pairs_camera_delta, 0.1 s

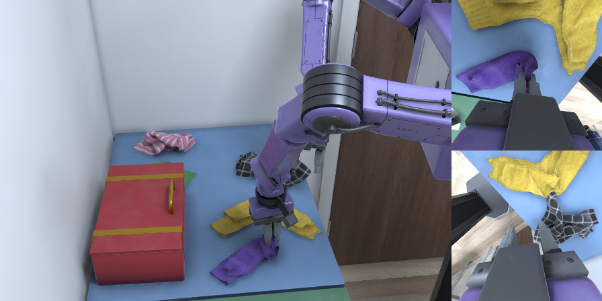R 213 38 1291, 2 82 58, -92 -21 33, 48. L 111 210 1179, 7 81 58, 97 -18 14, 9. Base. Camera 890, -2 -82 -57

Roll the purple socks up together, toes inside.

R: position x=+0 y=+0 z=+0 rotation rx=+0.0 ry=+0.0 rz=+0.0 | L: position x=-11 y=-5 z=-8 rotation rx=+2.4 ry=+0.7 rz=-9.9 grip=-2 | base forward=+0 left=+0 turn_left=+0.0
